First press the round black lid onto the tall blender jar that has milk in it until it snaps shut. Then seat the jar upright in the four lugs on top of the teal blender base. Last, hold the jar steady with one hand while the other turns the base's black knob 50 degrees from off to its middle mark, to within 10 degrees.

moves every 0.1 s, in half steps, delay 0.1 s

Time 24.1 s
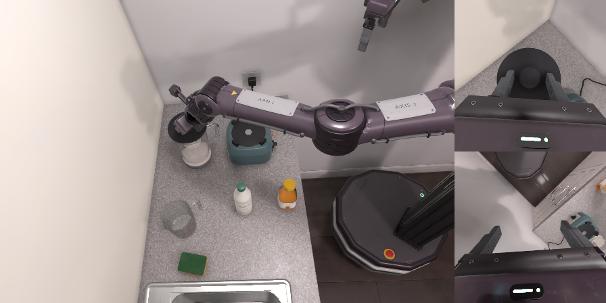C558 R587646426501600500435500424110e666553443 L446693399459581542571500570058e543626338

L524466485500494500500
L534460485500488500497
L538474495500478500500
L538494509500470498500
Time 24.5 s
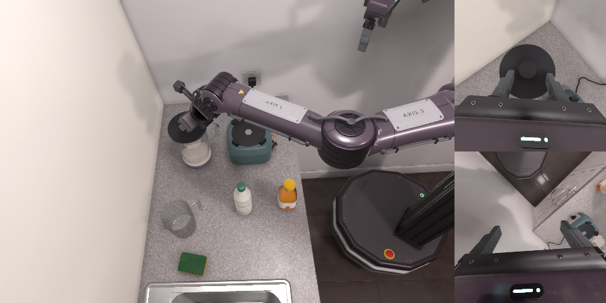C558 R587646426501600500435500424110e666553443 L451687396456581539566500575058e544624329

L534502516498466498500
L535504518498464498497
L534502516500464500500e495498511
L536502513500464500500e494496519
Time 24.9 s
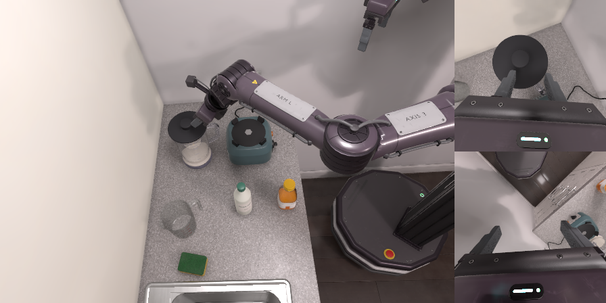C558 R587646426501600500435500424110e666553443 L459687400448582525544500590052e545625327

L536502513500464498500
L536504513500464498497
L536504513500466500500
L538502515500466500500
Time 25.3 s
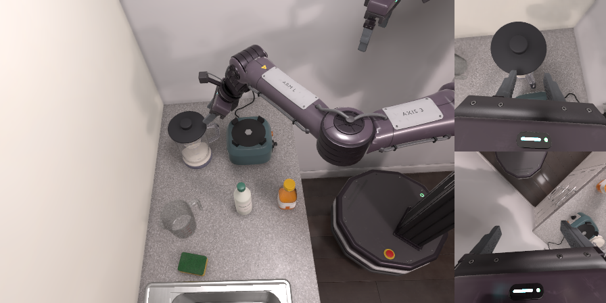C558 R587646426500600500435500424110e666553443 L466688403444582511518499598049e544625331

L538502515500464498500
L538502513498464498497
L536502513498464498500
L536502513500466498500e496494561
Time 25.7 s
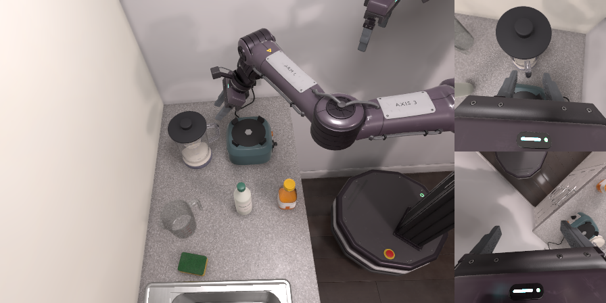C558 R587646426500600500435500424110e666553443 L473689406444583495491500600046e543625341

L529502508500474500500e498490547
L519500506500484500500e498492533
L510500503500492500500
hold
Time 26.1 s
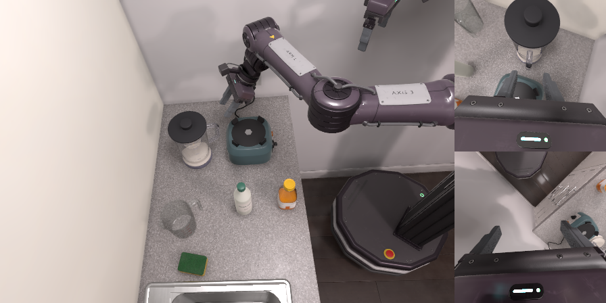C558 R587646426500600500435500424110e666553443 L478690408446583486474500597046e542624350

L504498497
hold
hold
L500504500
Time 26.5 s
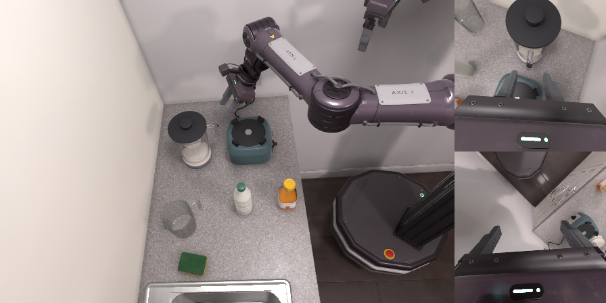C558 R587646426501600500435500424110e666553443 L478690408446583485473500596046e542624350

L494514497500500500497e501500508
L483530492e499504508
L473544491500502500500
L466558488
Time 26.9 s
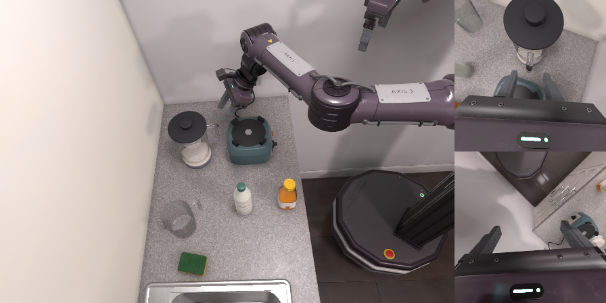C558 R587646426500600500435500424110e666553443 L475695407446583485473500596043e542624351

L464562485500502500500
L466558486
L470550490
L479538493
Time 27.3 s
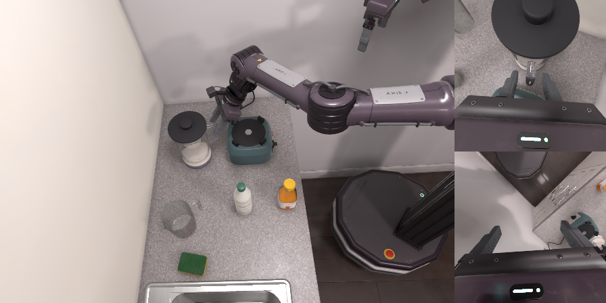C558 R586646426501600500435501424110e666553443 L467708404447583485474501597043e543630353

L485526494
L490518497
L492512497
L498506498
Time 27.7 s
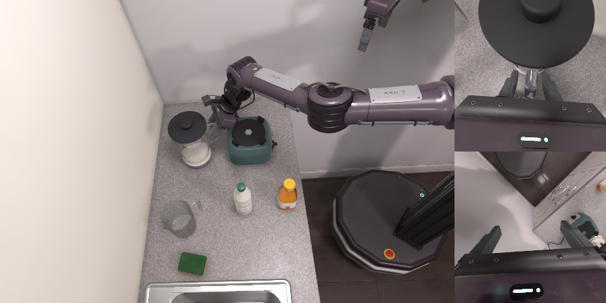C558 R587646426500600500435500424110e666553443 L462715403446583485474500597043e544633356

hold
hold
L504496499500500502460
L504498499500500500460
L504498497500500500460
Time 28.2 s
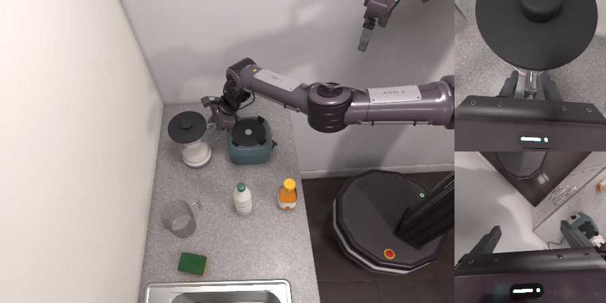C558 R587646426500600500435500424110e666553443 L462716403446583486474500597043e544634357

L504498499
L504498499500500500469
hold
hold
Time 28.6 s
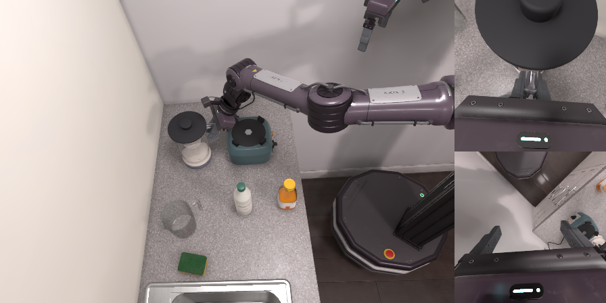C558 R587646426500600500435500424110e666553443 L462716403446583486474500597016e544634357

hold
hold
hold
L504490499
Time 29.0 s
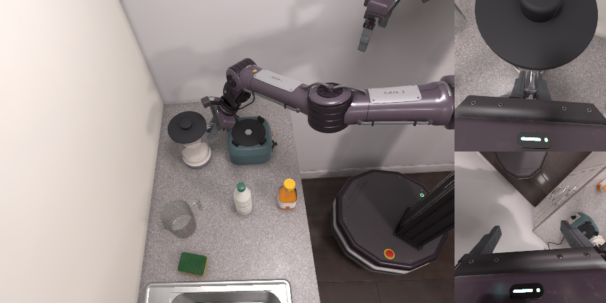C558 R587646426500600500435500424110e666553443 L462716403446583486474500597016e544634357

L504480499
L504462499500502500500
L504442499
L502424498499504508500
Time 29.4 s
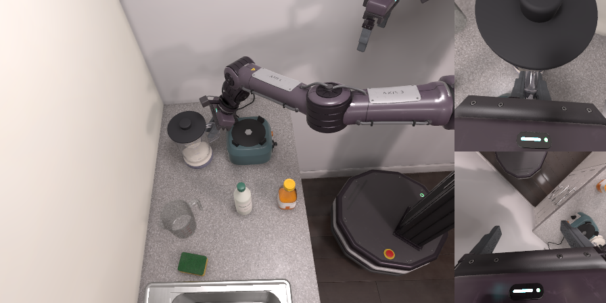C558 R586646426501600500435501424110e666553443 L462714402449585486475501597016e543633356

L505410495499506508500
L507404495501508506500
L508408497501510506500
L516414498499510506500
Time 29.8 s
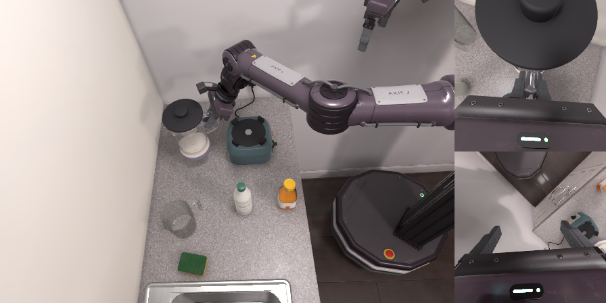C558 R587646426500600500435500424110e667553443 L462697402447584489479500598016e542625350

L528422498499512506500
L544438500501512504500
L556454499501512504500
L565470502499512506500e505486463
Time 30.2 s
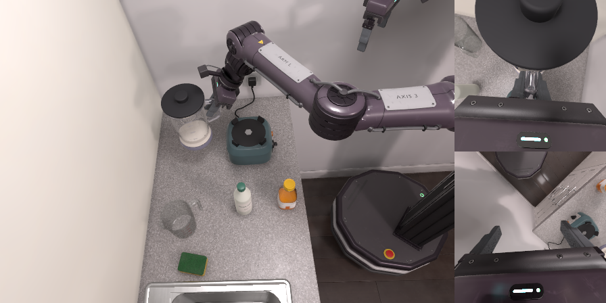C558 R586646426501600500435501424110e666553443 L468682401446584493488500599016e543619342

L571480503501512506500e506478465
L577492504501512504500e508476467
L579496502499512504500e509472473
L583498503499514504500e509474475
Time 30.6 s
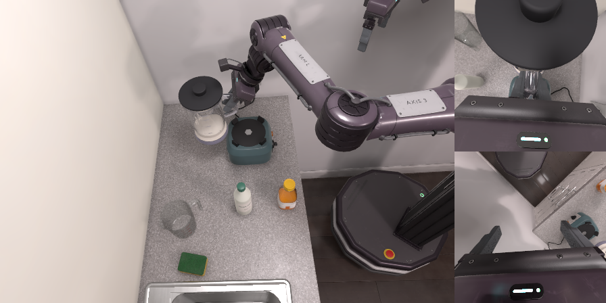C558 R586646426501600500435500424110e666553443 L482679401446584499497500600016e544615333

L585500503501514504500e509476477
L583500503501512504500e508472485
L579498502501510506500e507474493
L567498503501510506500e507474495
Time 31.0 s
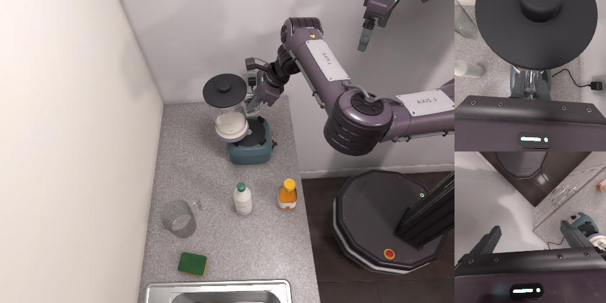C558 R586646426501600500435500424110e666553443 L498681402446584504507500600016e546609328

L555498503501508504500e504486497
L538494501501506504500e501498504
L524494501e500498502
L510492501501502506500
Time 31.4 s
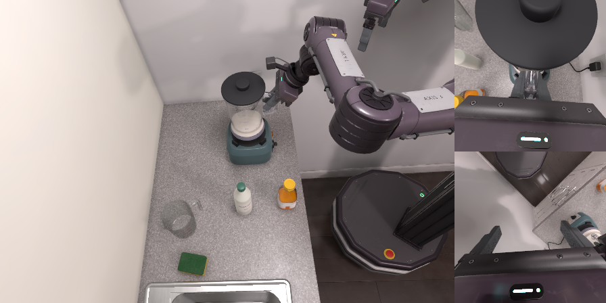C558 R587646426500600500435500424110e666553443 L512682402447584507514500599016e547606326

hold
L504492499501500508500
hold
hold
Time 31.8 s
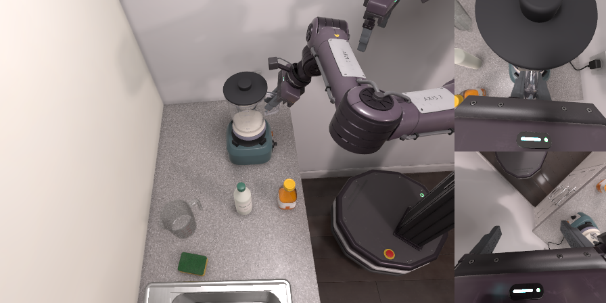C558 R586646426501600500435501424110e666553443 L513682402446584508514500599016e547606326

L504490501501500506500
hold
L502494502501500508500
L502502502
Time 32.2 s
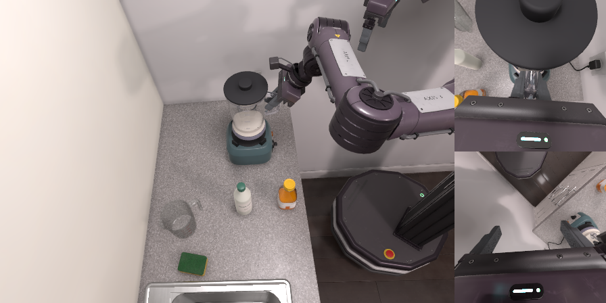C558 R586646426501600500435500424110e666553443 L513682402445583508514500599016e547606326

L502508502
L500512502
L502516502
L504516501
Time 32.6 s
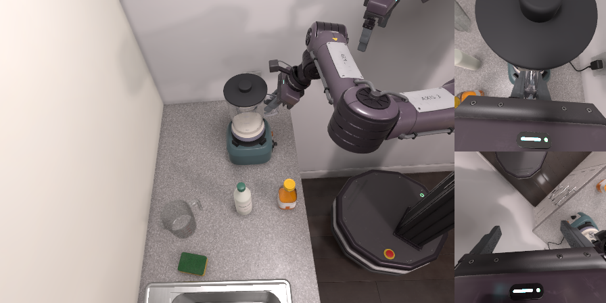C558 R586646426501600500435500424110e666553443 L512685403445583508515500599016e547607327

L504512499501500506500
L504508499
L504504499
L504502499
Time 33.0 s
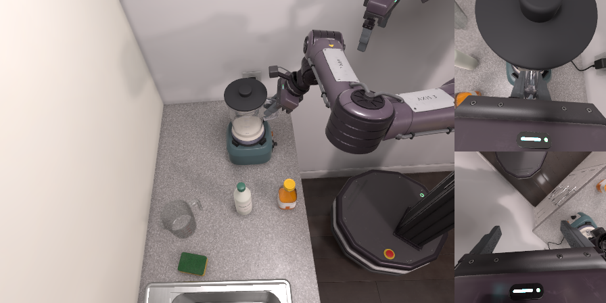C558 R586646426501600500435500424110e666553443 L512690403444583508515500599016e546609328

L504498499
L504498499
hold
hold
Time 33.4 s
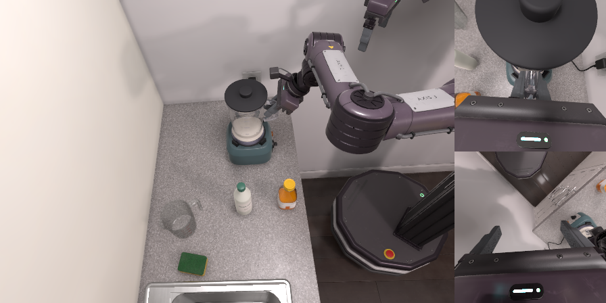C558 R587646426500600500435500424110e666553443 L512691403444582508515500599016e546609328

L504500499500500498527
L508498499
L514490498
L516480496
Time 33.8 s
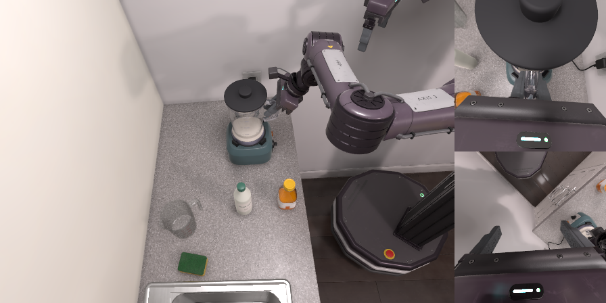C558 R587646426501600500435500424110e666553443 L512691403445583508515500599022e546609328

L524466495
L534452496500500502500e506472501
L542444495501502506500e510462497
L544444494503504510500
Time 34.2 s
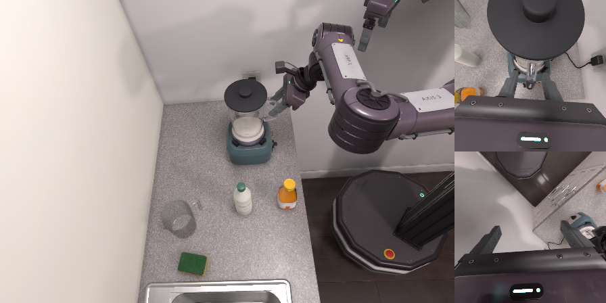C558 R587646426501600500435500424110e666553443 L517684402444582509515500599043e547606327

L532464498504508518500
L516486500507512525500
L508502501508514529500
L506508503510514529500
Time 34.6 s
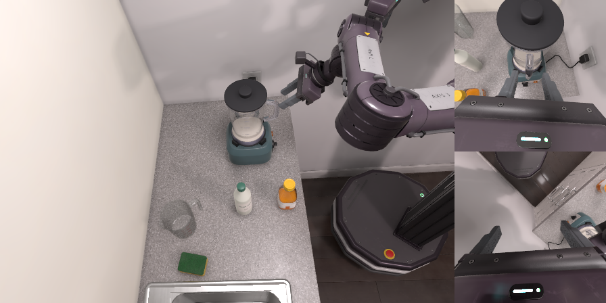C558 R587646426500600500435500424110e666553443 L524676401434574515521498598043e548603325

L506508503510512529500
L508504503510512531500
L510502501512510531500
L514500502516506526494e492532499
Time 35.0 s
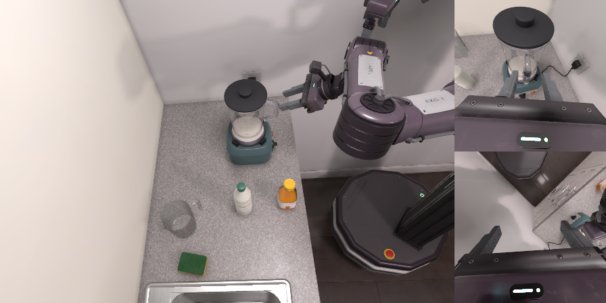C558 R587646426501600500435500424110e666553443 L524678402422556527531497595043e548607324

L522498511516504516500e491562491
L520496512513500508500e499586478
L507492495509494507500e507588465
L502490488507494507500e512562472
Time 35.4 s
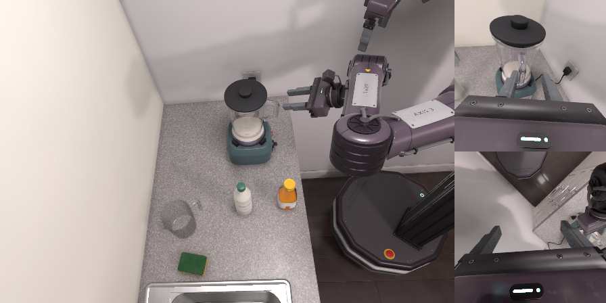C558 R587646426500600500435500424110e666554443 L527679403416542535535492593043e547620321

L507492493507496505500e510536481
L510490501507496505500e508522485
L512490500511492505494e512520480
L516486500518488502500e518522467
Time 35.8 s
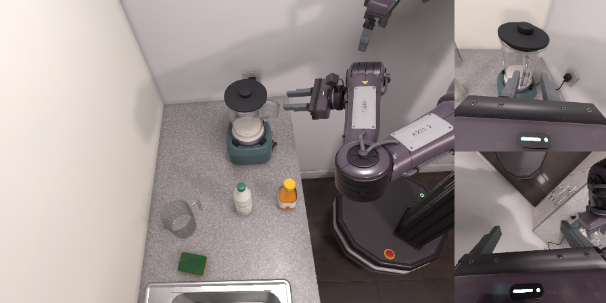C558 R587646426500600500435500424110e666553443 L526677401413536533531488594037e550630314

L518482496520484499500e522518465
L513482494514486498500
L510488499508492499500
hold
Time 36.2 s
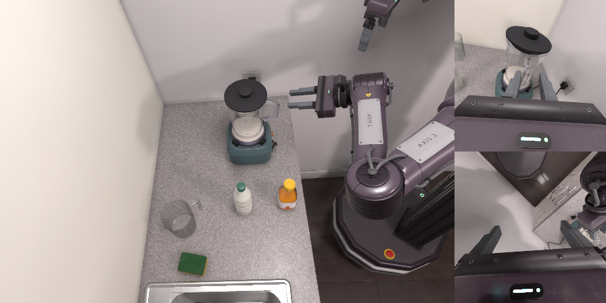C558 R587646426500600500435500424110e666553443 L529674400409532527520477595031e555634307

L503496504502500500500
hold
hold
hold
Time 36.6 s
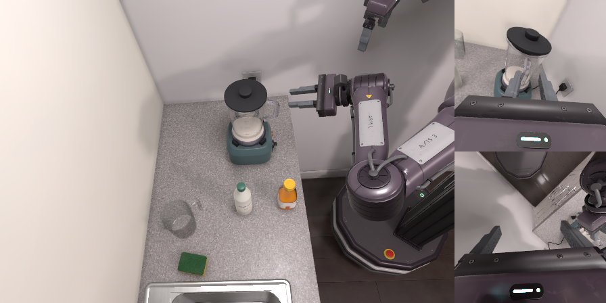C558 R587646426500600500435500424110e666553443 L529674400409532527519475595031e555634307

hold
hold
L502498502
hold
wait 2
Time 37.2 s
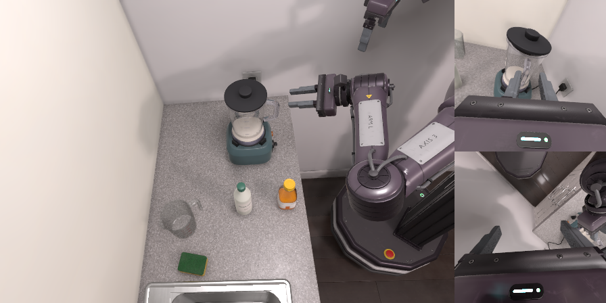C558 R587646426500600500435500424110e666553443 L529674400409532527519475595031e555634307

R504502499 L504502499
R504510499e496514499 L504510499e498512502
R504520499e498526498 L504518501e500524500
R502528500e498534498 L502528502e500532500
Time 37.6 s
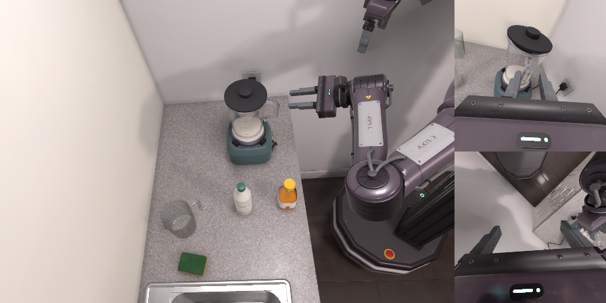C558 R587647426500600500435500424110e666554443 L529675400409532527519475595031e554635307

R502536500e496538501 L502534500e498538502
R504544501e494542501 L504542499e495540509
R504548501e492542501 L504548499e494542513
R504544501e494542501 L502542502e495540509
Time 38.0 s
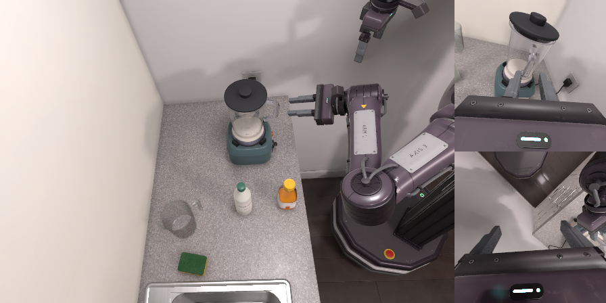C558 R587657426500600500435500424110e665562443 L529685400409532527519475595031e554643307

R504538499e496540501 L502538502e498538502
R504536499e496540499 L504536499e500538500
R504534499e498540498 L504534499e500538500
R502536500e496540499 L504534499e500540500
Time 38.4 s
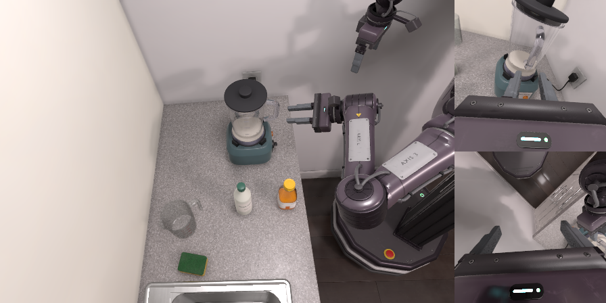C558 R587666426501600500435501424110e665571443 L529694400409532527519475595031e554652308

R502536500e496540499 L502534500e500538502
R502536502e496540501 L502534502e498538500
R504538501e496540501 L504538501e498538502
R504538499e496540501 L504536499e498538502
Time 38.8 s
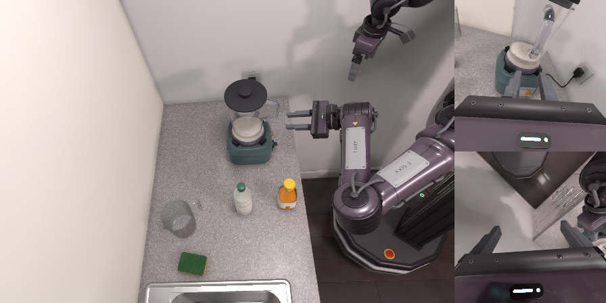C558 R587675426500600500435500424110e665580443 L529703400409532527519475595031e554661308

R504536499e496540499 L502534500e500538502
R502534500e498540498 L502534500e500538500
R502538500e498540498 L504536499e498540502
R504536499e496540499 L504534501e498538502
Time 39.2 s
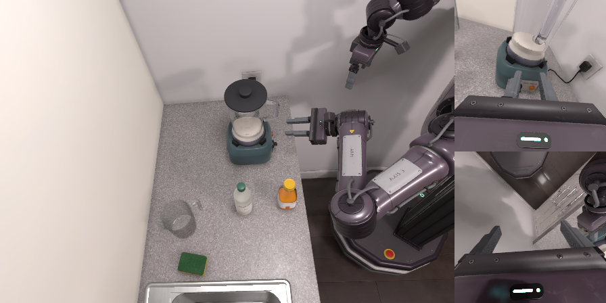C558 R587683426500600500435500424110e665588443 L529711400409532527519475595031e554669308

R504536501e496540501 L504536501e498538502
R502538502e496540501 L502538500e498538502
R502538500e496540499 L502536500e498538502
R504536499e498540498 L502532502e500538500
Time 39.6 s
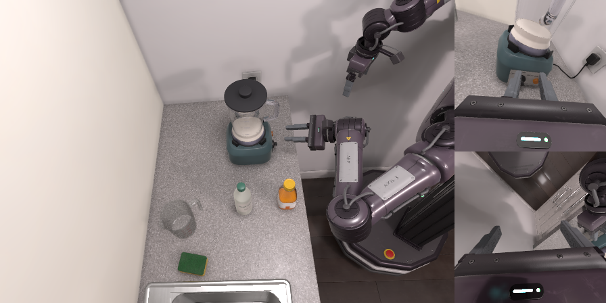C558 R587692426500600500435500424110e665597443 L529720400409532527519475595031e554678308

R504534499e498540500 L504534501e500538500
R504536499e498540500 L504536499e498540502
R502538500e496540499 L502536500e498538502
R502536502e496540499 L502536500e500538500
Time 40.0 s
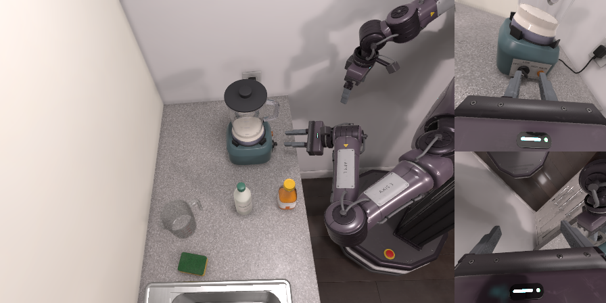C558 R587701426500600500435500424110e665605443 L529728400409532527519475595031e554687308

R502530500e500540498 L502530500e501538496
R504522499e502536498 L504520501e505534491
R504512499e500522498 L504512501e503520496
hold
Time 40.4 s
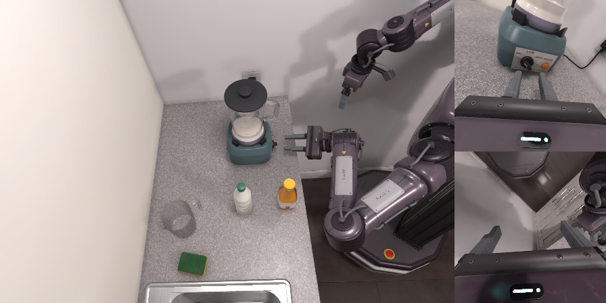C558 R587707426501600500435501424110e666614443 L529735400409532527519475595031e555695307

hold
hold
hold
hold
L500498500506498499500
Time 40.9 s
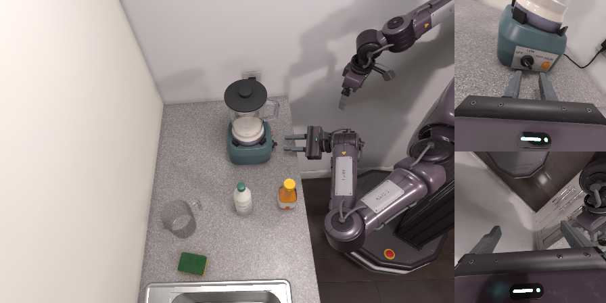C558 R587707426500600500435500424110e666614443 L529735400409532527519475595031e555696307

L498498500512496498500
L492498501520490495500
L488500502526486495500
L488500502529486494500
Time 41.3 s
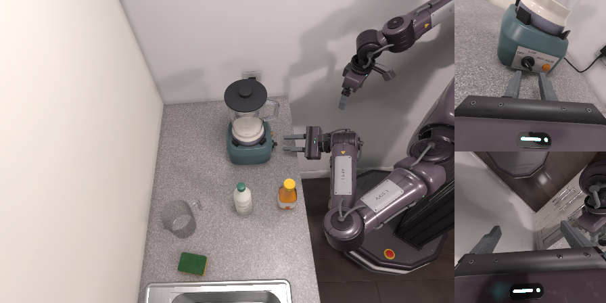C558 R587707426500600500435500424110e666614443 L528735401409531526515466593031e554695307

L486500502529486494500
L484500502526488495500
L482498502522490495500
L482498500514494496500
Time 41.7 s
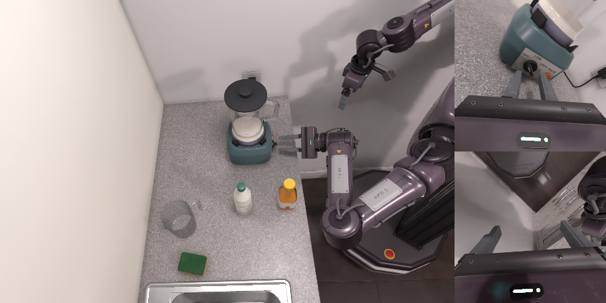C558 R587707426500600500435500424110e666615443 L524735401407530523504448585031e553696309

L484498500
L492498499500498500500
hold
hold
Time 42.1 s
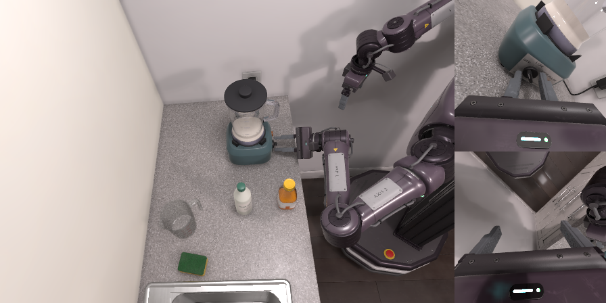C558 R587707426500600500435500424110e666614443 L520735401407530522500441581031e553695309

hold
hold
R498498500500504502500
R492494497501510504500
R485488494499518508500
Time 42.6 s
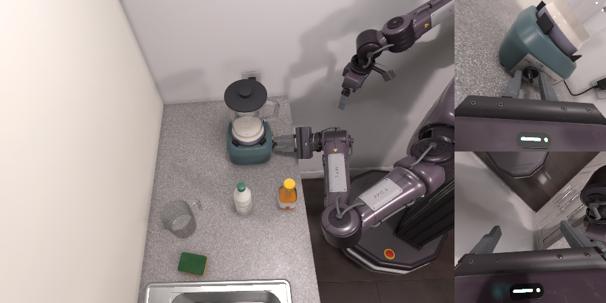C558 R586707426500600500434500425110e666615443 L520735401407530522500441581031e553695309

R479484493499524510500e497502496
R471480492498530512500e495500493
R464476489496538515500e493500495
R460470487494544517500e493502495
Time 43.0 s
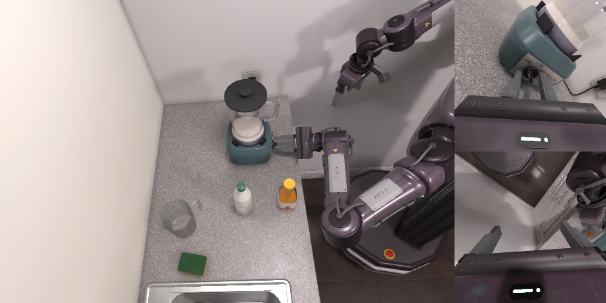C558 R581704424493600500422494438110e665615443 L520735401407530522500441581031e553695309

R456466486492548519500e493502495
R451460482491552521500e491502495
R449456480487556522500e491502495
R449452478481558523500e493502495
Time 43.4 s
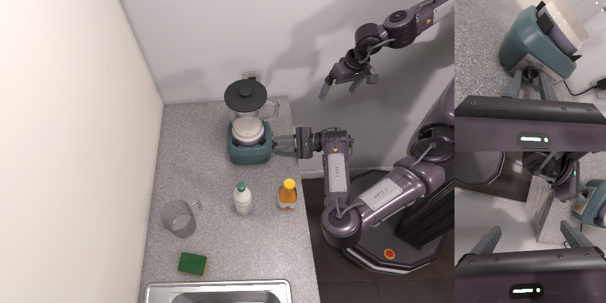C558 R570696420479598500407479471110e664615441 L520735401407530522500441581031e553695309

R449446476477560525500e493502495
R449442478475562525500e493502495
R451440478471562524500e491504493
R452438476467560523500e491504493
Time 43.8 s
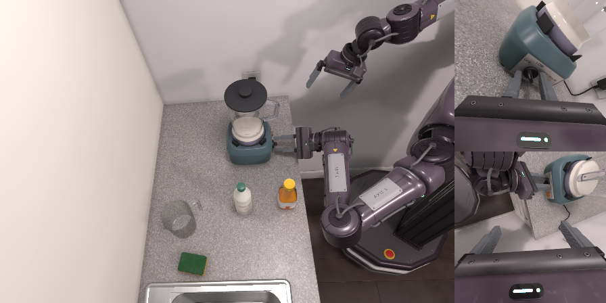C558 R558685416461592498410462520110e664615440 L520735401407530522500441581031e553695309

R454438476465558523500e491502493
R459438477463556523500e491502495
R463438479460552521500e491502495
R467440480460546519500e493502495
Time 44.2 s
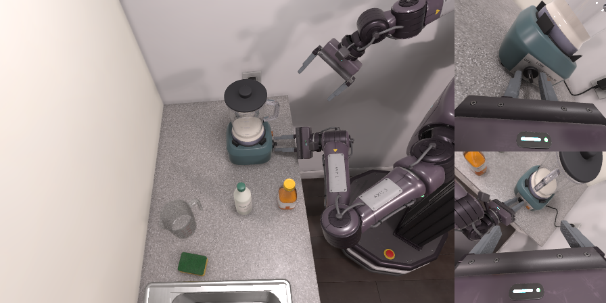C558 R547671410444583496437461567110e663615439 L520735401407530522500441581031e553695309

R471442482462542517500e493502495
R476446485464538515500e491504495
R480452486467532512500e492504497
R484458488471528512500e494502497
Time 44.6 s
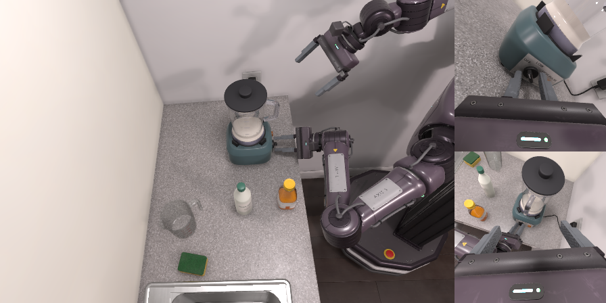C558 R540659406433574493468479592110e662615438 L520735401407530522500441581031e553695309

R489466491475522509500e496502497
R491472493479516509500e496502497
R495480495485512506500
R500488498492506503500
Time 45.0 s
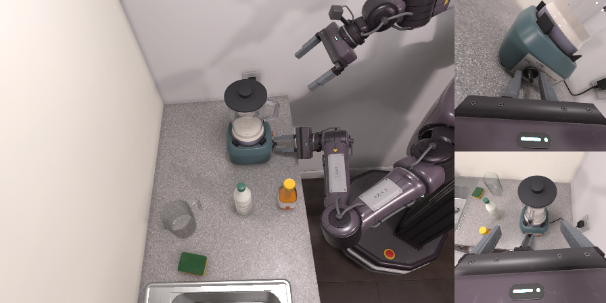C558 R536651404426567492486497599110e662616437 L520735401407530522500441581031e553695309

R502494500
hold
hold
hold
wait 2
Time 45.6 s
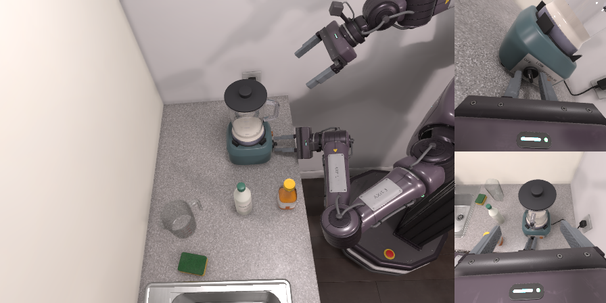C558 R536650403425566491488500599110e661616437 L520735401407530522500441581031e553695309

R506496501
hold
R506498499
hold
hold
